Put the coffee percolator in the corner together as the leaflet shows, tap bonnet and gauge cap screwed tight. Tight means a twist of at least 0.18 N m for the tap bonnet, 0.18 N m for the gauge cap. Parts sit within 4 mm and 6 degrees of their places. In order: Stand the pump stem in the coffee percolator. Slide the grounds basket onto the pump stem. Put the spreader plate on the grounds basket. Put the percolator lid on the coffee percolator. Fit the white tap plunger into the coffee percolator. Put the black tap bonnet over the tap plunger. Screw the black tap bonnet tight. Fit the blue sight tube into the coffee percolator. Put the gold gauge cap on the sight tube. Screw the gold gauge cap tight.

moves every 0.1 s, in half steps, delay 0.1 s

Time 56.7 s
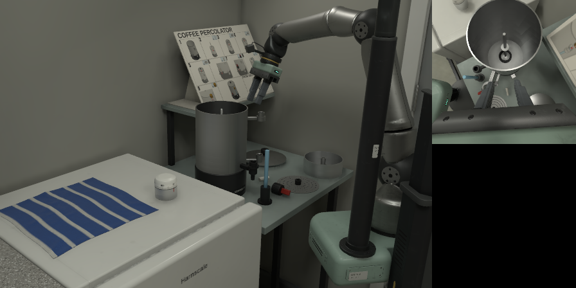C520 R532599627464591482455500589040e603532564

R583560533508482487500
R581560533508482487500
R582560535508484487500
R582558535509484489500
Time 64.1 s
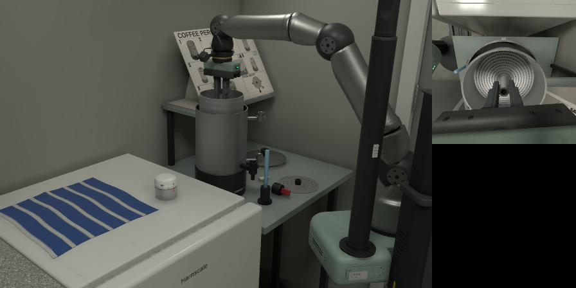C520 R505597616500600500418500557018e579541564

R500558500
R500556500
R502546500
R502534500
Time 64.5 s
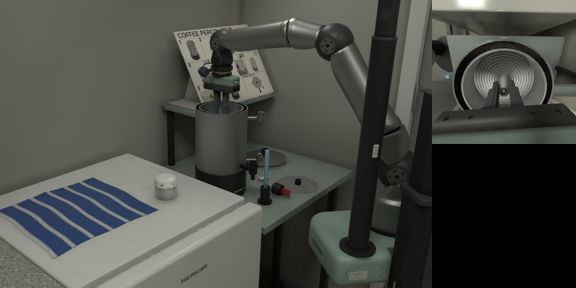C520 R505607616500600500418500557018e579541564

R500518500
R500506500
hold
hold
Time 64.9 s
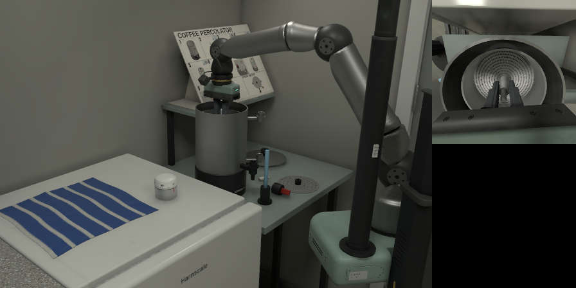C520 R505614616500600500418500557018e578541564

hold
R500502500500500500514
hold
hold
hold
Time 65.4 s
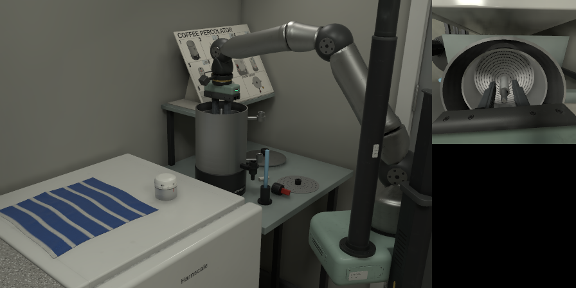C520 R505614616500600500418500557032e578541564

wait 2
R500468500
R502436500500500500512
R511422505500498500500
R526426511502496498500
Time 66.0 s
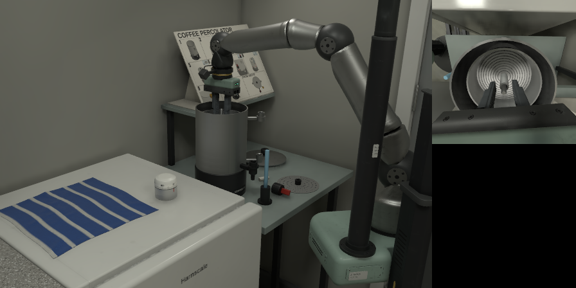C520 R505607616500600500418500557043e579541564

R558450522504496497500
R589478532506494497500
R604494538505492495500
R602506534505490495500
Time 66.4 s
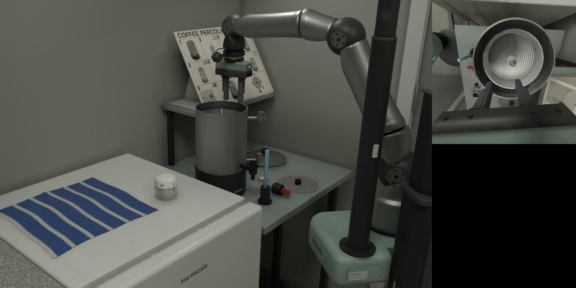C520 R515596620501600502416499555044e588536562

R593534529507490495500
R584560522505492495500
R569578517506494497500
R560588512506494497500
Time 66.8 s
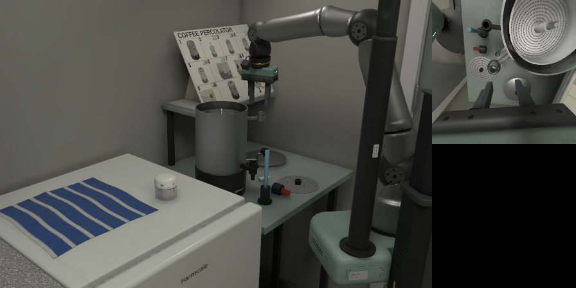C520 R539603627504600508412500548044e599531559

R555592504504494497500
R553594501504496497500
R554592498504496497500
R554592494504496499500
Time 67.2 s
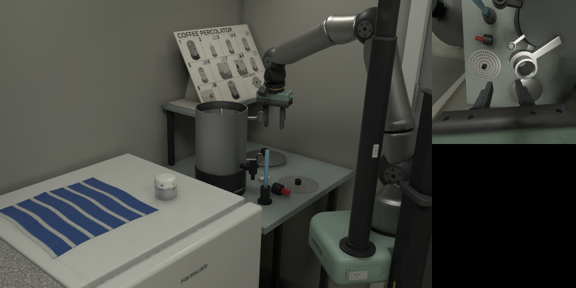C520 R550621629505599511411500545044e602530558

R555592492502496500500
R555592490502496498500
R551594489504496497500
R549590489504496499500
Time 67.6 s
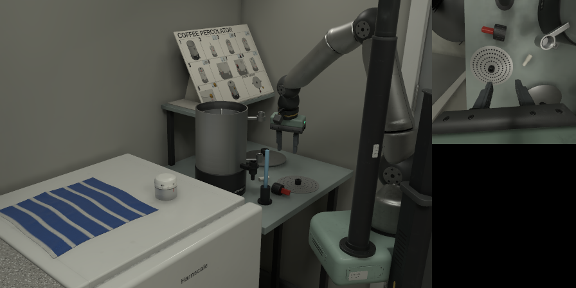C520 R563642628506599513409500542044e602531561

R539578492
R528560496502498500500
R514532498
hold
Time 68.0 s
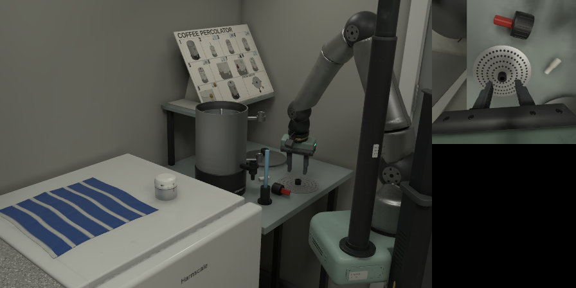C520 R573662625506599516408500539044e597534567

hold
hold
R501518504
R501536506
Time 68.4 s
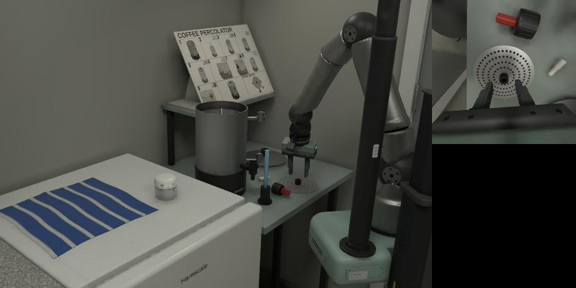C520 R573663626506599516408499539044e597534567

R501540508
R503532506
R502518502
hold
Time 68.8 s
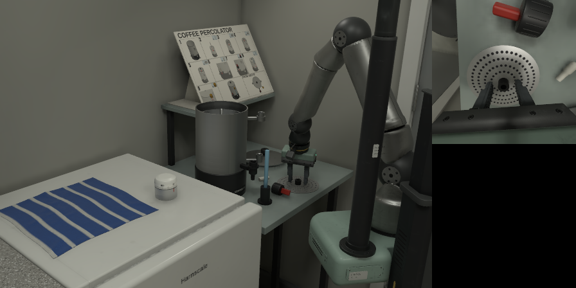C520 R574671627507599516408500539044e592538572

R500500500
R500500502500500500460
R500500500500500500460
R500500500500500500460
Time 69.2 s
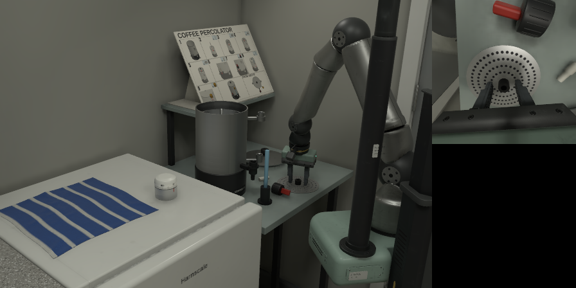C520 R574672627506599516408500539044e592538573

R500500500500500500479
R500496500
R500484500
R500470500
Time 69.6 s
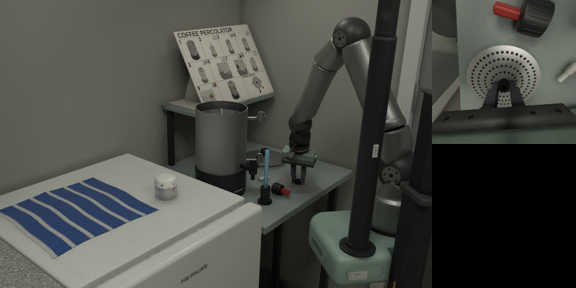C520 R574671627506599516408500539021e592538573

R500466500
R500470500
R500482500
hold
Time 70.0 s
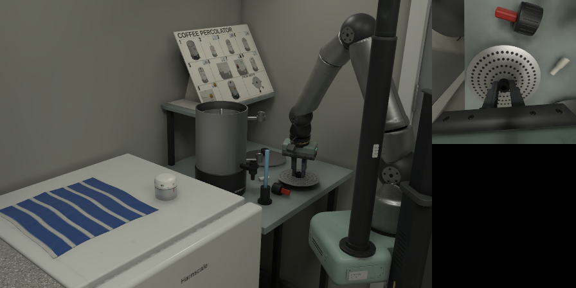C520 R574664627506599516408500539021e596535569

hold
hold
R496468501500498500500
R490434501500494500500
R488410502
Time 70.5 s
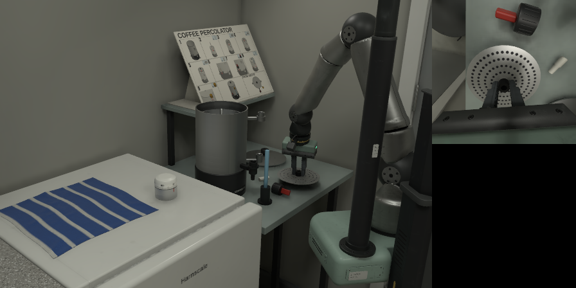C520 R573661627506599516408500538021e598534567

R486402502500496498500
R484396502500496498500
R484394502500496500500
R482394503500496500500
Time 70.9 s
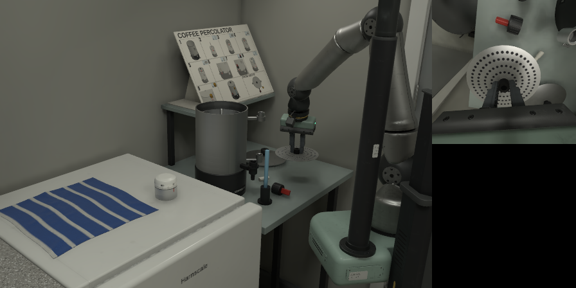C520 R571643627506598516406500535021e608529557

R480396501500496500500
R476400499500496500500
R469400498500494500500
R457404496500492500500
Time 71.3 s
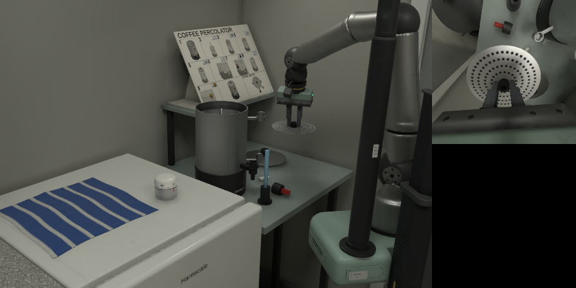C520 R566616627505598517405500532021e615527550

R444414492500490500500
R425436486500488500500
R409458483500486498500
R398478482500486500500
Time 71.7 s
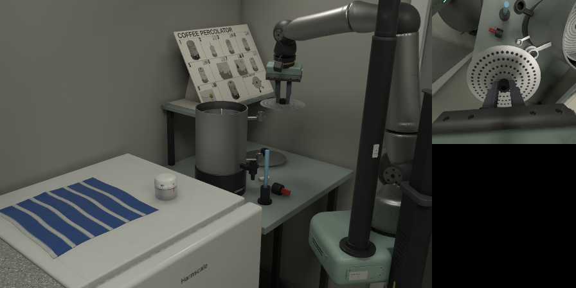C520 R553597625504598517403500525021e613527550

R394490481500484500500
R394498479500482500500e436518519
R394504481500482502500e432522516
R394502481500484502500e432526520
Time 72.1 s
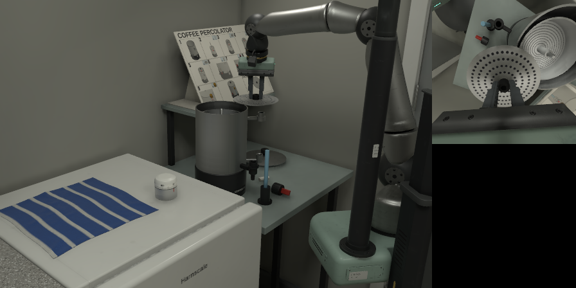C520 R530594621503598517401501512021e600530556

R398500482500484500500
R419506485500486500500
R444514490500490502500
R473510496500494502500
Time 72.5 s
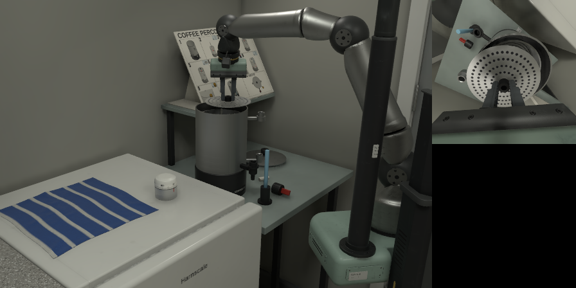C520 R509595617501598517400501500021e586537560

R492504497
hold
hold
R500504502
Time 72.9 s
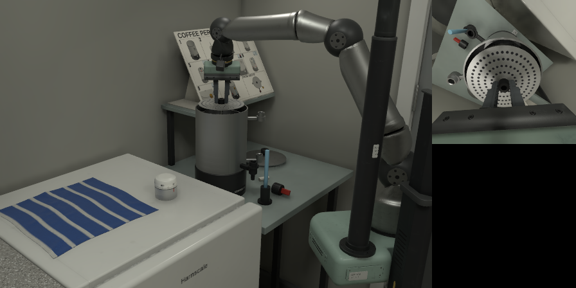C520 R505596616500598517400500498021e583538561

R500512502
R500518502
R502522502
R502524500
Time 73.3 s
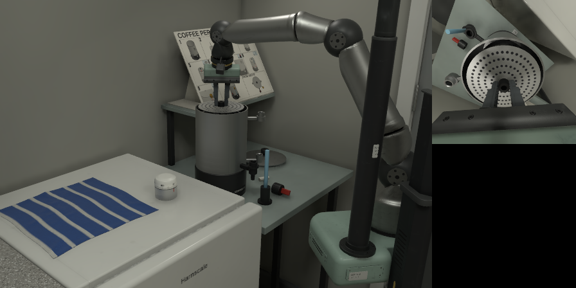C520 R505599617500598517400500498021e583538561

R500522500
R500522500
R500522500
R500514500
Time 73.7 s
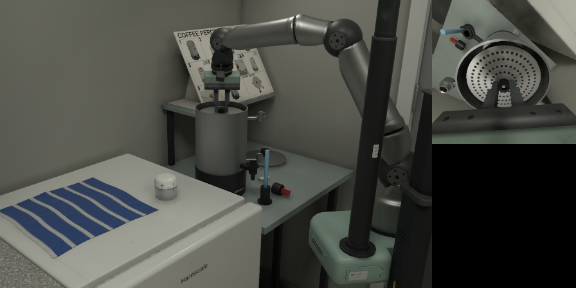C520 R505605617500598517400500498021e583538561

hold
hold
R500502500500500500515
hold
hold
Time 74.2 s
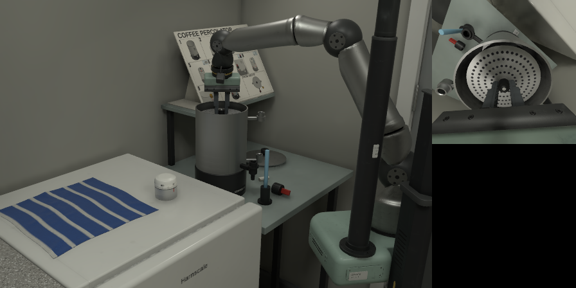C520 R505606617500599517400500498029e583538561

hold
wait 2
R499470496500500500517
R506444499
R525450531
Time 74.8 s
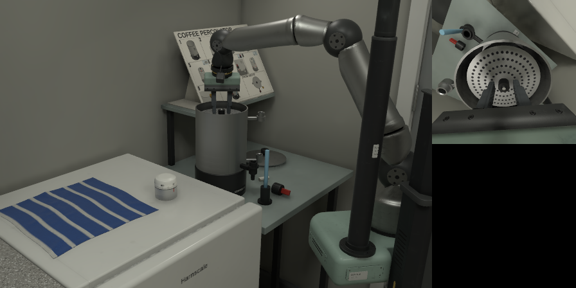C520 R505603617500598517400500498040e583538561

R544472569
R552488584
R554496583
R554512581
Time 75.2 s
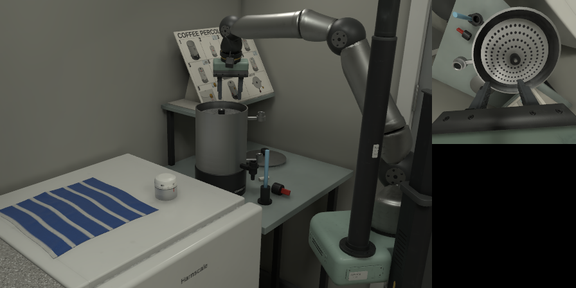C520 R513595628500599517400500498053e586537564

R553530575
R551552563
R548568554
R545576548
